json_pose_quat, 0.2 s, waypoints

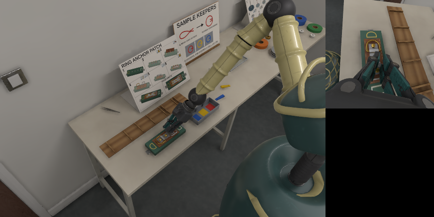R 628 -104 869, 24 55 -80, 92 -40 0, 11. Camera 69 470 1943, 48 -45 -75, -69 -73 0
{"arm": {"position": [0.628, -0.104, 0.869], "rotation": [0.175, -0.792, -0.520, -0.267], "gripper": 0.011}}

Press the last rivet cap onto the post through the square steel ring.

{"arm": {"position": [0.628, -0.104, 0.864], "gripper": 0.000}}
